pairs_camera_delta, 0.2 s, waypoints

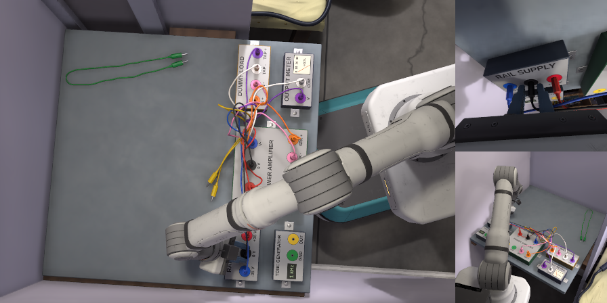R 36 249 1348, 59 26 76, 28 -96 10, 21. Base. Camera 1427, -1 -10 -100

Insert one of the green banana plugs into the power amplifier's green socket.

position x=-30 y=-15 z=-49 rotation rx=+0.2 ry=+0.1 rz=+0.0 | base forward=+0 left=+0 turn_left=+0.0
